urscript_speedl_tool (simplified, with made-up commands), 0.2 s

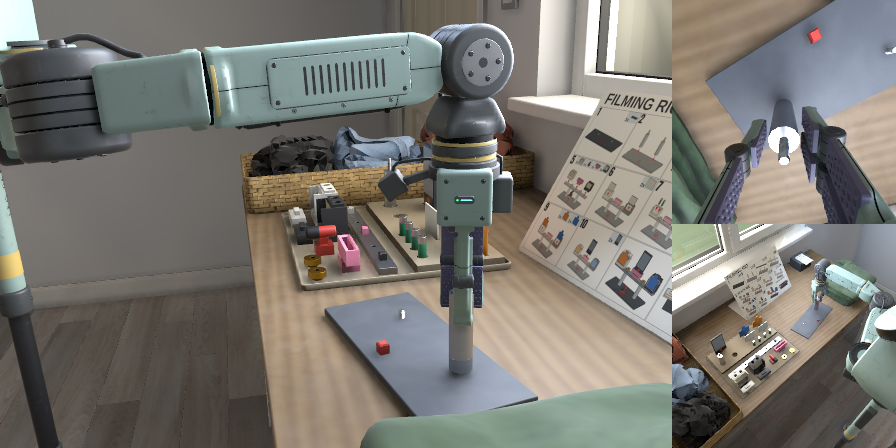R 121 277 617, 0 100 0, 17 0 99, 34. Base. Camera 376, -1 29 96, 100 5 0

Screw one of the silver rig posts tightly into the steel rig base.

speedl(in_tool([0.000, 0.000, 0.000, 0.00, 0.00, -0.03]), a=5)
rq_move(184)
set_base([0.000, 0.000, 0.00])
